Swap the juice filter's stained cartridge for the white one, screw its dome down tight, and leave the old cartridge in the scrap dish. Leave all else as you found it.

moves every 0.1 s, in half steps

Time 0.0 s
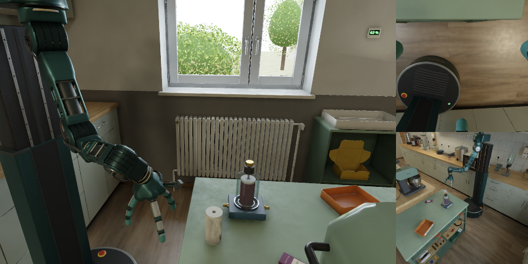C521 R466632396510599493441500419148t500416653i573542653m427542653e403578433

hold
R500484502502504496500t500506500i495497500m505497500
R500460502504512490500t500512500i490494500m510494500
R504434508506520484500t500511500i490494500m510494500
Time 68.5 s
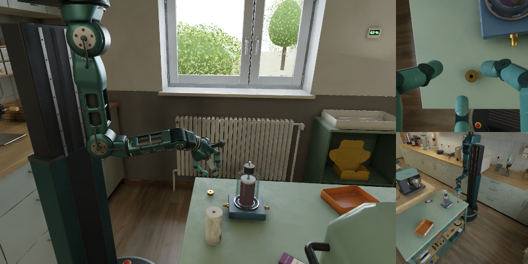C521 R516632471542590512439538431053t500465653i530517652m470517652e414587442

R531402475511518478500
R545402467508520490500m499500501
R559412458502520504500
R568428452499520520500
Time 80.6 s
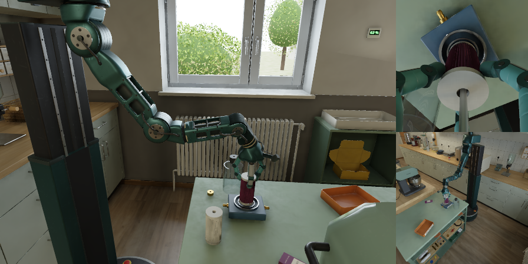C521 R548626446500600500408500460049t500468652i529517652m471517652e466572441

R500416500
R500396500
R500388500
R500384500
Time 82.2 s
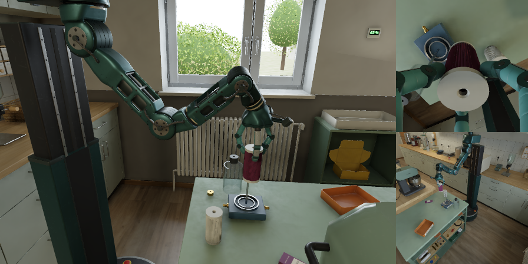C521 R545586421500600500408500461049t500468651i529517652m471517652e474564428

R495610470500500500500
R495610478
R497612484
R498612488
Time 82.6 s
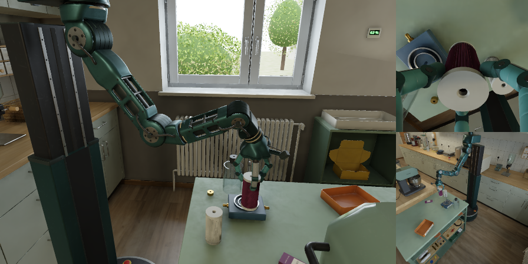C521 R544612416499600500408500461049t500468651i529517652m471517652e467570428

R500610494
R500598498
R500576500
R500548500
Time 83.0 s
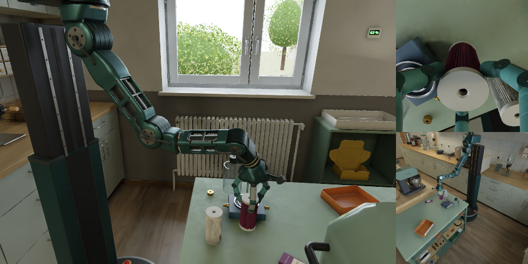C521 R544630415499600500408499461049t500468651i529517652m471517652e464571428

R500522500
hold
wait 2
Ri480489491m520490492
R500508500
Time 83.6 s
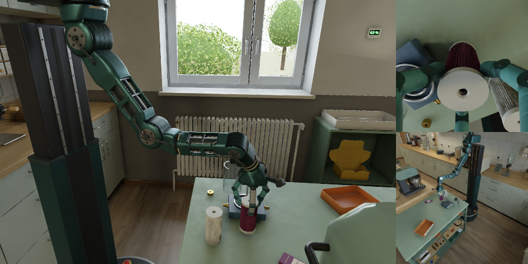C521 R544632415500600500408500461049t500468651i529517652m471517652e464572428

R500524500
R500532500i480489492m520490492
R500526500i480489492m520490492
R500516500i480489492m520490492
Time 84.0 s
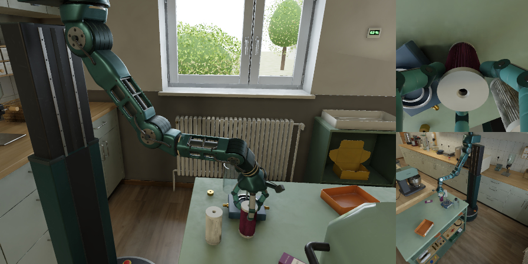C521 R544638415500600500408500461049t500468651i529517652m471517652e465571428

Ri480489492m520490492
Ri480489492m521490492
Ri480489492m520490492
Ri480489492m520490492
Rt500506498i489495497m511495497
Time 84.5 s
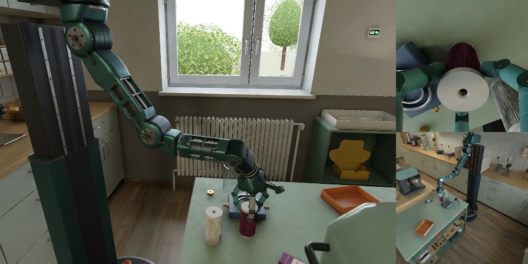C521 R544638415500600500408500461050t500468651i529517652m471517652e465571428

Rt500499500i499500500m501500500
Ri501500500m499500500
Rt500499500i501501500m499501500
R500494500t500498500i501501500m499501500
R500480500t500497500i502501500m498501500
R498460500500504500500t500492500i506504500m493504500
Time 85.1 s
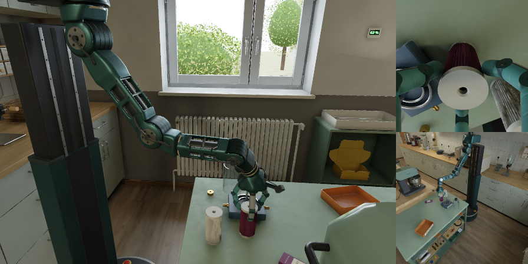C521 R544637415500600500408500461055t500465651i532518652m469518652e465571428

R496444500500508500500t500493501
R478440497500514500500t500495501
R450446490500524500500
R421460483500528502500t500499500
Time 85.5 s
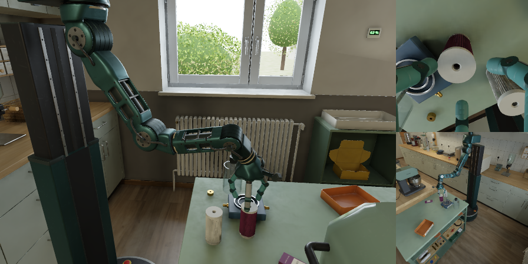C521 R541627415501600500405500468068t500458652i537521652m463521652e459575429

R401472479500528502500t500499500
R395488479500526502500
R399504481500528502500
R423518484500528502500
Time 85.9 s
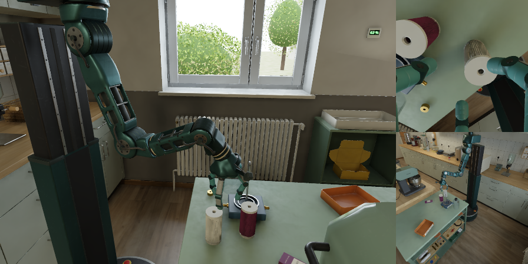C521 R519622410501600500401501490070t500457652i537522652m462522652e442583433

R456526491500524500500
R484524497500516502500
R496514498500508502500
hold
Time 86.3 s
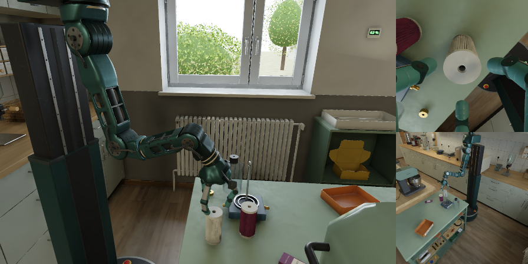C521 R513626409500600500400500503070t500457652i537522652m462522652e436584435

hold
hold
R502516498
R504532496
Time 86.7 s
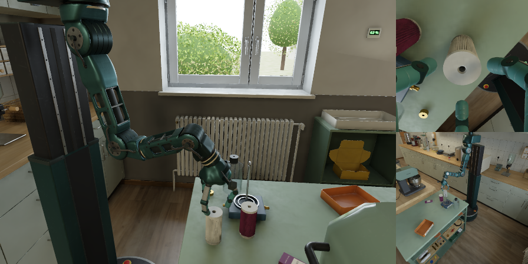C521 R513626409500600500400500503070t500457652i537522652m462522652e436584435

R504540498
R502540498
R500538500
R498532500
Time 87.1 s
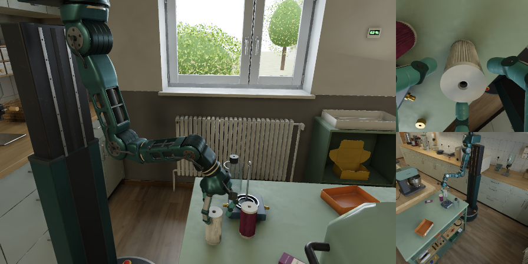C521 R514635408500600500400500503070t500457652i537522652m462522652e436585435

R498520500
hold
hold
hold
Rt500505500i496497500m505497500
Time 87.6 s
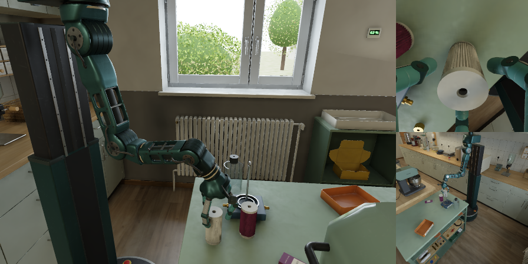C521 R513638408500600500400500503069t500457652i537522652m463522652e435585435

Rt500511500i491495500m509495500
Rt500512500i490494500m510494500
Rt500502499i497498499m503498499
Rt500507498i491495497m510494497
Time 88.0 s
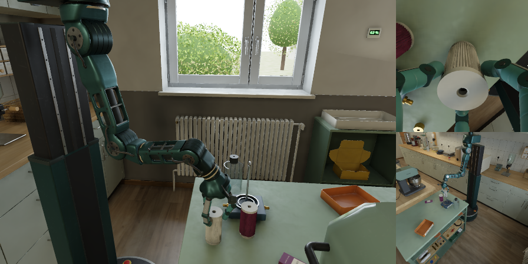C521 R513638409500600500400500503053t500466652i530518652m470518652e435585435

Rt500513495i483490493m517490493
Rt500516495i480488492m520488492
hold
R500490500
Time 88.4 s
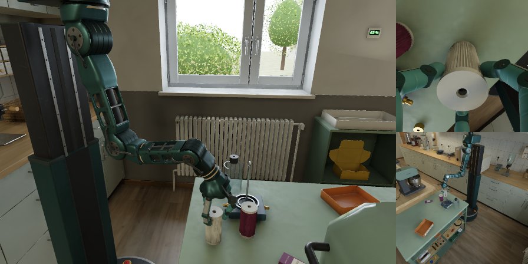C521 R513638409500600500400500503049t500468652i529517651m471517652e435585435

R500472500
R502446502500498500500
R504420504500492500500
R508402508500488500500
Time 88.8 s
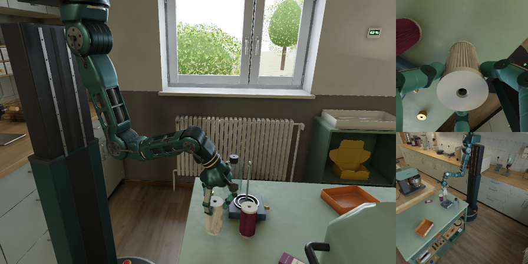C521 R514625409500600500400500499049t500468652i529517651m471517652e436584435

R514394514500488500500
R521394521500488500500
R527398529502486502500
R535402537502484502500
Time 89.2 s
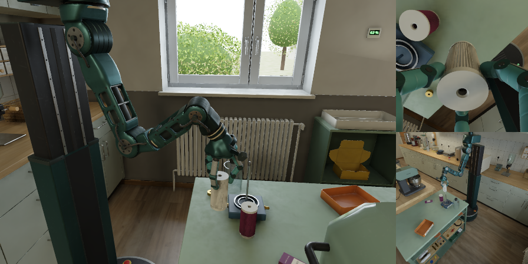C521 R518604414500600500401500490049t500468652i529517651m471517652e446581432

R544410547500484500500
R552418554500486500500
R556426560500486500500
R560430562500486502500
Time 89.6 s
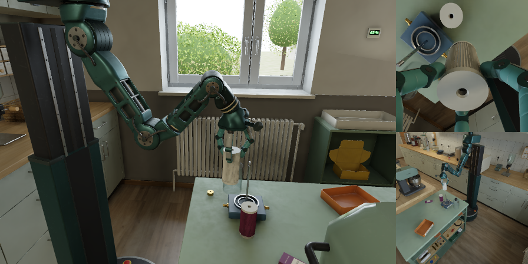C521 R529588425500600499402500479049t500468652i529517651m471517652e461574432

R560434564502488502500
R562436564502488500500
R562440566500486498500
R558458562500486498500
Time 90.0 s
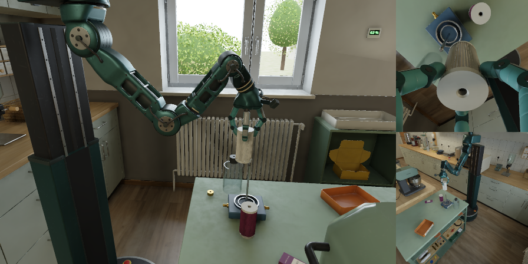C521 R542575439500600500405500470049t500468652i529517651m471517652e476564437

R548484554500486500500
R535512539502486500500
R521534521502488498500
R508536508500492498500
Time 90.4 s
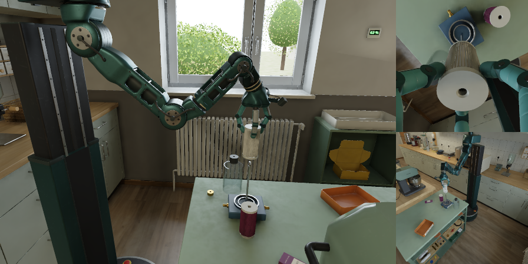C521 R548577446500600500407500462049t500468652i529517651m471517652e480560441

R500522500
hold
hold
hold
R500502500
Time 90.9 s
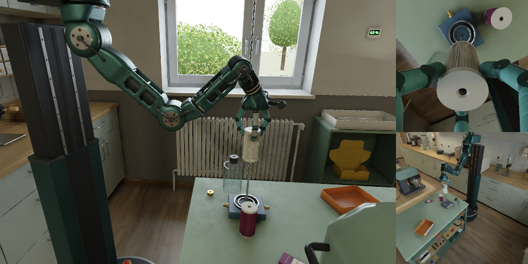C521 R548580446500600500408500461049t500468652i529517651m471517652e479561441

R500506500
R498510500500498500500
R498512500
R498512500
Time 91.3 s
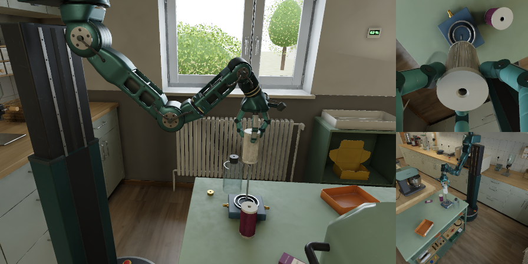C521 R548581446500600500408500460049t500468652i529517651m471517652e478562441

R500510500
R500510500
R500512500
R500512500
